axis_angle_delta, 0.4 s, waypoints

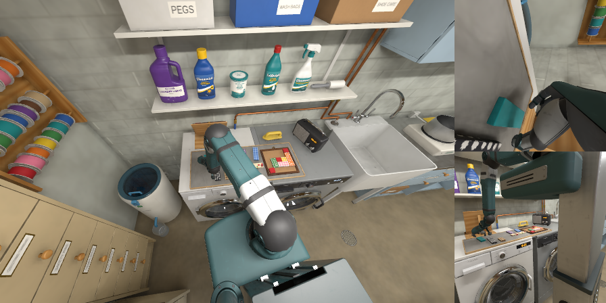R 657 116 50, 62 -40 -68, 54 84 0, 39, tips 15 10 125, 15 84 125, 6 43 75. Base. Camera 12 152 958, 58 -17 -79, -28 -96 0

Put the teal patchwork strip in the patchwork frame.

position: -0.1 0.4 -2.5; rotation: 0.75 -0.24 0.61 0.2; gripper: 3.9; thumb: 0.0 -0.1 0.0; index: 0.0 0.0 0.0; middle: 0.0 0.0 0.0
base: 0.0 0.0 0.0
